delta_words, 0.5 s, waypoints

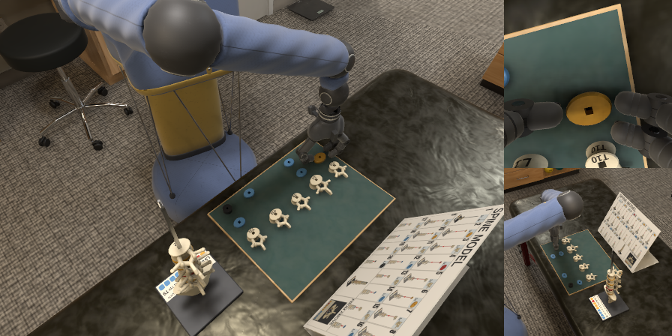R 194 858 700, -1 100 0, 91 1 42, 45, tips 0 -34 159, 15 33 160, -15 33 160. Base. Camera 1551, -2 79 61, 100 3 0

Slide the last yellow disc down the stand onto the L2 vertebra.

R left 1 down 11 tipnear 1 cw 1 close 14t500507500i500490501m500490501 B500500500
